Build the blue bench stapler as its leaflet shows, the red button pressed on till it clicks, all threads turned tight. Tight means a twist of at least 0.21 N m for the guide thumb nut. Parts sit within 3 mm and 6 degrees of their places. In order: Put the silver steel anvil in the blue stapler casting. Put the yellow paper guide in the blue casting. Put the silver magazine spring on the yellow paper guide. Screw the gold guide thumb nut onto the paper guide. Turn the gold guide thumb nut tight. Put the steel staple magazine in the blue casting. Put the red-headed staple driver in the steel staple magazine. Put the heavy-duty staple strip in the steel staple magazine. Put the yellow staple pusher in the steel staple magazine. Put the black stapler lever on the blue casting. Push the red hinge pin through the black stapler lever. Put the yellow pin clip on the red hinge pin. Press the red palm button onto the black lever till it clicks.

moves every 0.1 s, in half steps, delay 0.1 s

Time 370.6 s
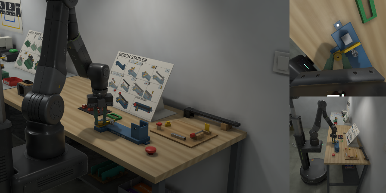C518 R453659647500600500598500519025e423518619

R502500498500534500500
hold
hold
R500500498500500500500
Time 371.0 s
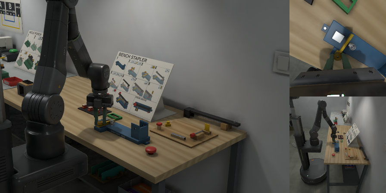C518 R453660647500600500599500484025e423518619

hold
hold
hold
R500500498500500500500
hold
hold
hold
R500500498500500500510
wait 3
R500498500500498500500
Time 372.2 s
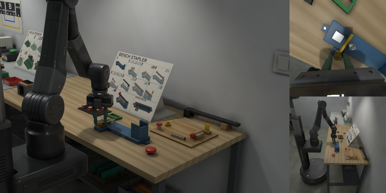C518 R453660647500600500599500484035e423518619

R500498500500468500500
R500500500500426500500
R500500498500402500500
R500500498500398500500
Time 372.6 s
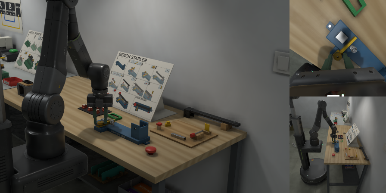C518 R453660647500600500598500521035e423518619

R500498500500398500500
R500498500500398500500
R500500498500398500500
R500500498500398500500
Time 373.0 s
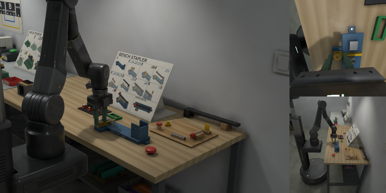C518 R453659647500600500554500584035e423518619

R500500500500398500500
R500500500500398500500
R500500498500398500500
R500498498500398500500
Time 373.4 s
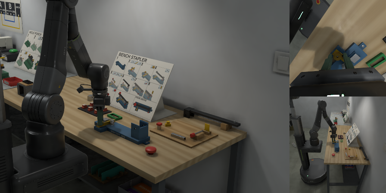C518 R453660647500600500479500598035e423518619

R500498498500398500500
R500500498500398500500
R500500500500398500500
R500500500498396500500
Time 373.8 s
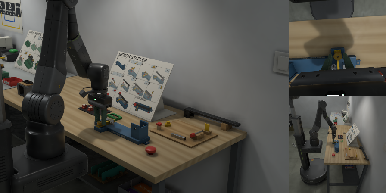C518 R453660647500600500416500555035e423518619

R500500498498396500500
R500500498500398500500
R500498500500398500500
R500498500500398500500
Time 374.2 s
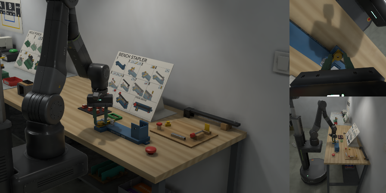C518 R453660647500600500402500479035e423518619

R500500500500398500500
R500500498500398500500
R500500498500398500500
R500498498500398500500
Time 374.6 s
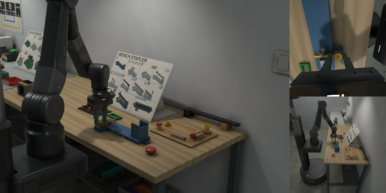C518 R453660647500600500446500416035e423518619

R500498500500398500500
R498500500500398500500
R500500500500398500500
R500500498500398500500
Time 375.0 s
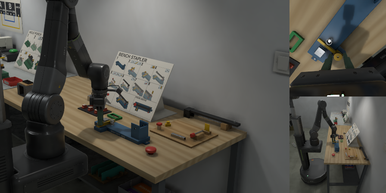C518 R453660647500600500511500401035e423518619

R500500498500428500500
R500498498500472500500
hold
R500500500500500500485
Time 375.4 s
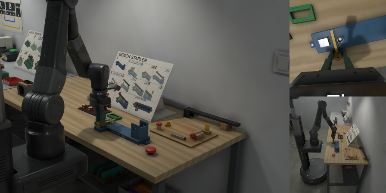C518 R453659647500600500559499419035e423518619

hold
hold
hold
R500498498502502500500
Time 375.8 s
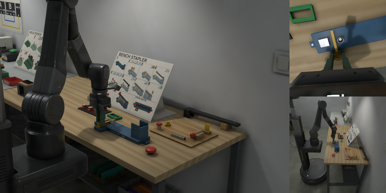C518 R453660647500600499559499419025e423518619

R500498498502532500493
R500498498500574500504
R500498498500596500500
R500498500500600500500
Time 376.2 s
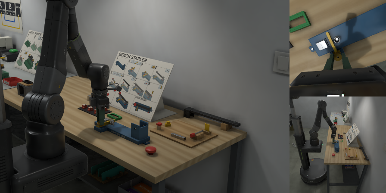C518 R454660647500600500526500403025e423518619

R498498500500602500500
R498498500500602500500
R500498500500602500500
R500498500502602500500
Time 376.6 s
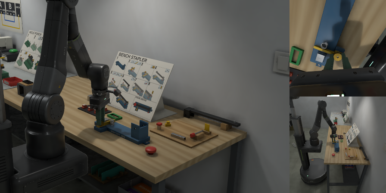C518 R454660647500600499451500413025e423518619

R500498500502602500500
R500498500502604500500
R500498502502604500500
R500498502500602500500
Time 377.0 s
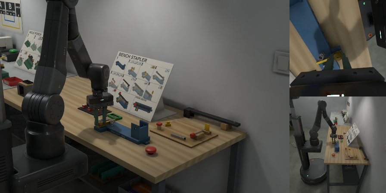C518 R453660647500600500403500474025e423518619

R500498502500602500500
R500498502502602500500
R502498502502602500500
R502498502502602498500
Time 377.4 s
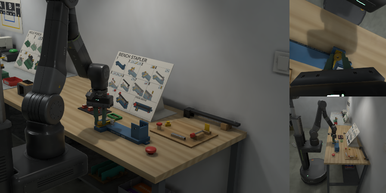C518 R453660647500600499413500549025e423518619

R502498502500602498500
R502498502500602500500
R502498502502602500500
R502498500502604498500
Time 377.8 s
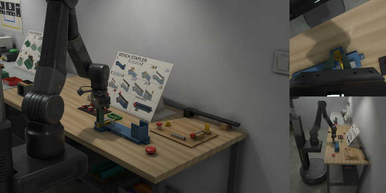C518 R453660647500600499464500593025e423518619

R502498500500604498500
R502498500500602500500
R502498500500602500500
R502498500500602498500
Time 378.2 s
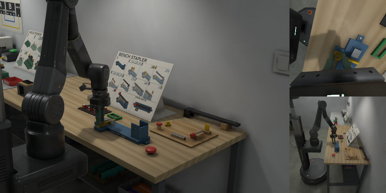C518 R453660647499600500550501587025e423518619

R502498500500602498500
R502498498500602500500
R502498498500602500500
R502498498500602498500
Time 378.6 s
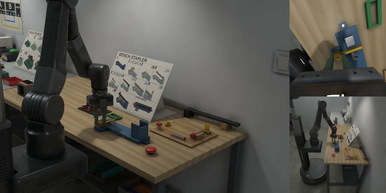C518 R453660647500600500596501527025e423518619

R502498498500572498500
R502498498500528500500
R500498498500506500500
hold
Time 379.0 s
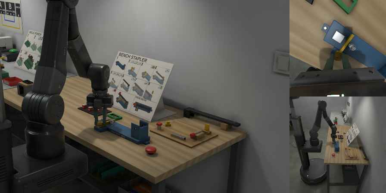C518 R453660647500600500599500485025e423518619

hold
R500498498500498500510
hold
hold
hold
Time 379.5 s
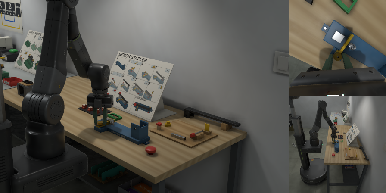C518 R453660647500600500599500485035e423518619

hold
R500500500500470500500
R500500500500426500500
R500500498500404500500
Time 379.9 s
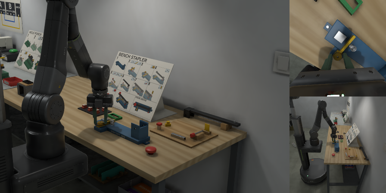C518 R453660647500600500599500512035e423518619

R500500498500398500500
R500500498500398500500
R500498500500398500500
R500498500500398500500
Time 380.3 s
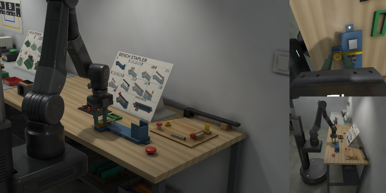C518 R453660647500600499562500578035e423518619

R500500498500398500500
R500500498500398500500
R500500498500398500500
R500500500500398500500
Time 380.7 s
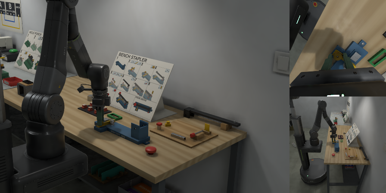C518 R453660647500600500499500600035e423518619

R500498500500398500500
R500498498500398500500
R500500498500398500500
R500500498500398500500
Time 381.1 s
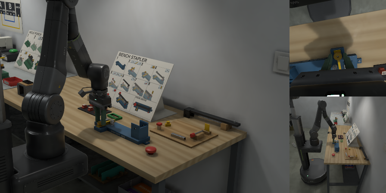C518 R453660647500600500422500562035e423518619

R500500500500396500500
R500498500498396500500
R500498498498398500500
R498500498500398500500
